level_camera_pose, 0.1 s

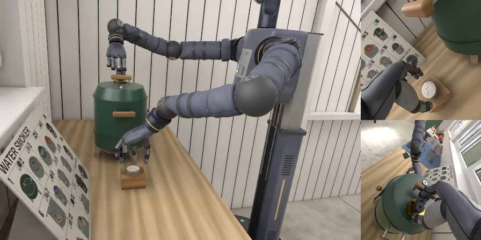R -232 175 1098, 1 100 -4, 27 -5 -96, 28, tips 15 25 124, 24 69 126, 6 68 125, -10 40 66, -21 39 60. L -124 408 819, 0 100 1, 100 0 1, 66, tips 15 -6 125, 23 -87 125, 6 -87 125, -10 -40 66, -22 -40 59. Base. Camera 1251, 3 30 95, 100 -8 0
R442544524501600496527495404028t500500500i500500500m500500500r500500500l500500500 L469602455500600501600500501066t500500500i500500500m500500500r500500500l500500500 B500500500

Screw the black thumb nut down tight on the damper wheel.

R442544524500600497527497404020t500504500i500494499m500496500l500500499 L469602455500600501600500501065m499500500l500500499
